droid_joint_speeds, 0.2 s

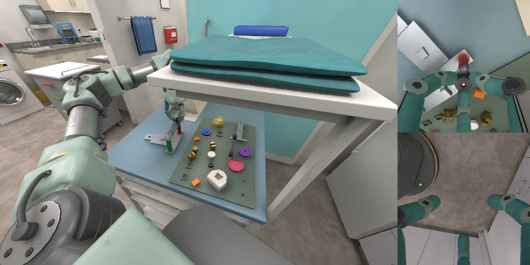R joints 85 103 -76 138 -122 116 -90, 233 -440 56, 0 0 -100, -3 -100 0, 70, tips 0 -43 147, 38 22 147, -37 21 147. L joints 106 64 -96 90 -125 122 -3, 483 436 112, 0 0 -100, 98 22 0, 18, tips 0 17 146, 15 -9 146, -14 -8 146. Torso joints 302. Base. Head 34 40. Camera 94 48 477, 63 43 -65, 56 -83 0

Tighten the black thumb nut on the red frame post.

[0.00, 0.00, 0.00, 0.00, 0.00, 0.00, 0.00, 0.50, 0.000, 0.000, 0.000, 0.000, 0.000, 0.000, 0.000, 0.000, 0.000, 0.17, 0.00, -0.24, 0.05, 0.13, -0.16, -1.94, 0.98, 0.000, 0.000, 0.000, 0.000, 0.000, 0.000, 0.000, 0.000, 0.000, 0.000, 0.000, 0.000, 0.00, 0.00, 0.00]
